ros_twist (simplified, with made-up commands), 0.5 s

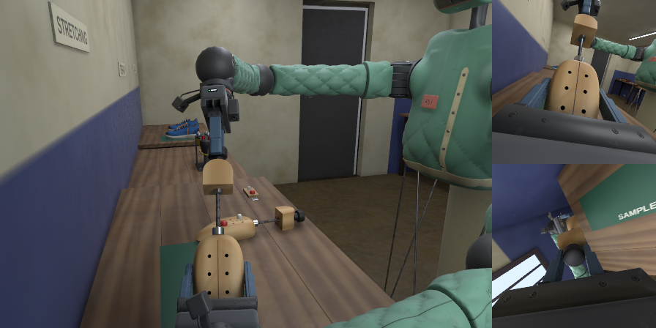R 902 171 311, 17 61 -77, -30 -72 -63, 36. L 939 303 142, -26 -94 22, -96 27 -1, 85. Base. Camera 1052 787 460, -31 -91 -26, -95 32 -1

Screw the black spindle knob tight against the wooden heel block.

right_twist: {linear: {x: 0.002, y: 0.001, z: -0.001}, angular: {x: 0.33, y: 1.20, z: -1.56}}
right_gripper: {position: 0.026}
left_twist: {linear: {x: 0.001, y: 0.001, z: -0.001}, angular: {x: 0.00, y: 0.00, z: 0.00}}
left_gripper: {position: 0.075}
cmd_vel: {linear: {x: 0.000, y: 0.000}, angular: {z: 0.000}}
